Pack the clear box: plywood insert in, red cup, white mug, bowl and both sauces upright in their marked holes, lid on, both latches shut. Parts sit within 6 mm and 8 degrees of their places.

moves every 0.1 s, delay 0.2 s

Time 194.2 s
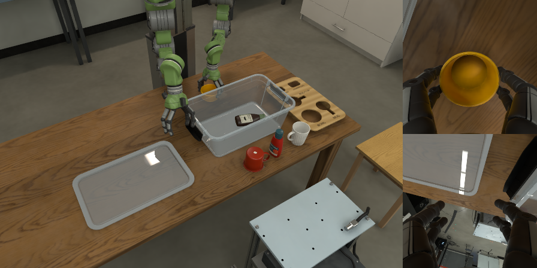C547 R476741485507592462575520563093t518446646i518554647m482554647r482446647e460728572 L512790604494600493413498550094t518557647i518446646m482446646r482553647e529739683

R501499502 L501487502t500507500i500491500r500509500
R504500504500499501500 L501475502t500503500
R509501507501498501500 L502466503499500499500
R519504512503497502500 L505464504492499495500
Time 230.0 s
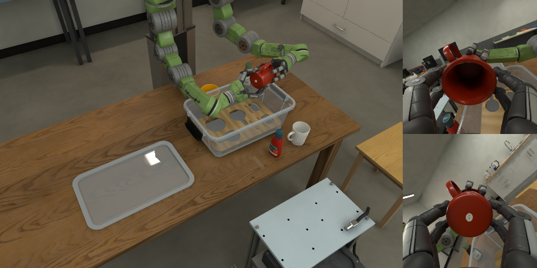C547 R561718535582486556546573450065t519459646i518540646m482539647r482460646e474736568 L570718543426499433438539568078t518549646i518455646m482455647r482543646e563734638

Lt500496500
Lt500498500i500505500m500505500r500495500
Lt500492500i500516499m500516499r500485499
Lt500485499i500525496m500525496r500476496
Ri501475495m501477496r501525495 Lt500483498i500527495m500527495r500474495
Ri501475495m501477496r501525495
Rt500512499i501481497m501483498r501519497
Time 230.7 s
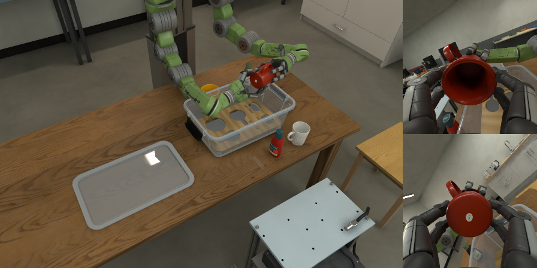C547 R561718535582487556546574450065t519459646i518540646m482539647r482460646e474736568 L570718543426499433438539568069t518544646i518458646m482457646r482540646e563734638

Rt500504500i500494500m500494500r500506500 Lt500486499
Rt500499500i500501500m500501500r500499500 Lm500525496
Rt500499500i500501500m500501500r500499500
R499500501t500498500i500501500m500502500r500498500
Rt500498500i500502500m500502500r500498500
R498499500t500495500i500506500m500507500r500495500 L500499502
R495499498t500490500i500511500m500512500r500489500 L503499505
R491499494t500486500i500515500m500516500r500485500 L506499508501500500500
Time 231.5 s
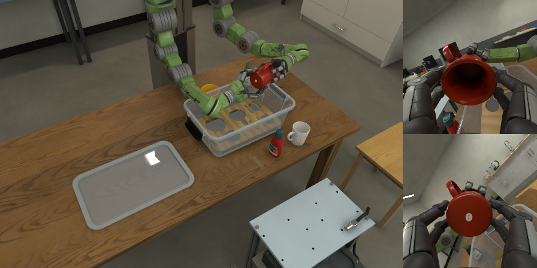C547 R561719535582486555546574450071t519456646i518543647m482542647r482457647e474736568 L570718543426499433438539568068t518542646i518458646m482457646r482540646e563735638

R484499486501502500500t500483500i500517500m500517500r500483500 L507498510506500499500m500526496
R477500479501506500500t500486501i500517500m500517500r500483500 L506499511512499497500
R470500474502512500500t500490500 L501502510519498496500
R465501470502516500500t500493500 L495506509525496495500
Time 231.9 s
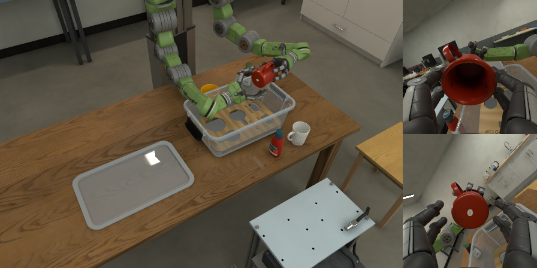C547 R557718531583486554545574450100t519441647i518557647m482558647r482442647e473735567 L572718545426502433438536570068t518542646i518458646m482457646r482540646e564734639

R460503466502515501500 L489511509528494493500
R458503462501512501500t499499500i500501500 L487515509528492493500
R457504460501510500500 L486517508528491493500
R457505459502510500500 L484519507527491493500
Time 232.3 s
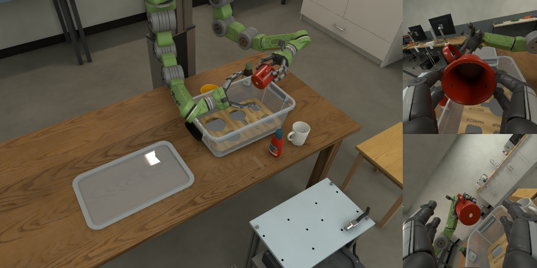C547 R542719518592486536534576444124t519429647i518569647m482569647r482430647e464738569 L571722549432531434436517575068t518542646i518458646m482457646r482540646e562730641

R457505460502510501500 L482520506527489492500
R457504461501510501500 L480521505527488492500
R456503461501510500500 L477522505526488491500
R456504462501511500500 L476524504525487491500
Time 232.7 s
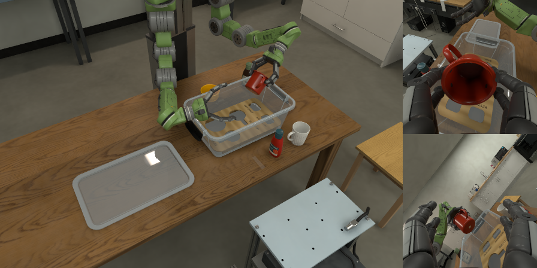C547 R521722497597486520524577441124t518430647i518570647m482569647r482430647e455736561 L564733553449568447424493564068t518542646i518458646m482457646r482540646e553725640

R458504462502511501500 L475525504524486490500
R460504464502510501500 L473526504523485489500
R465503469501509501500e490493489 L473527503522485488500e479500486
R472502476500508501500e487490487 L475528502521485488500e481500483
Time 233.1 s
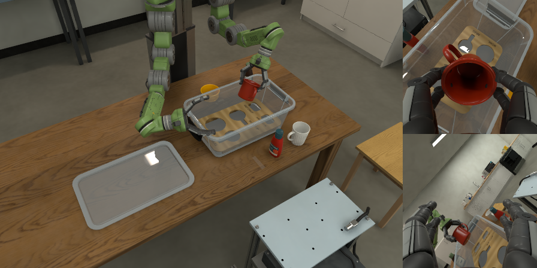C547 R504724482599485506516579440124t518430647i518570647m482569647r482430647e449734555 L556743554467588465412486546068t518542646i518458646m482457646r482540646e545723638

R482501484500505501500e494494493 L482527501520484487500e483493482
R489499491500503500500e495494494 L489527502518485487500
L495530502511490491500
R499498501 L499531502504496496500
